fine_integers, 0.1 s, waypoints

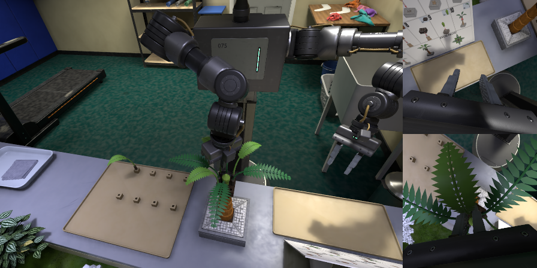R 544 -31 305, -10 -9 -99, -66 75 0, 11. L 473 345 273, 32 -27 -91, -64 -77 0, 43. Base. Camera 993 24 845, -73 -17 -66, -17 98 -7
54366,-3123,30518,10552,-28235,690,1136,47327,34521,27290,27540,-9947,6114,4343,0,0,0

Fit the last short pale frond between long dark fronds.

54587,-2954,32567,10595,-28285,745,1136,47290,34496,27297,27542,-9949,6116,4343,19,4,-4
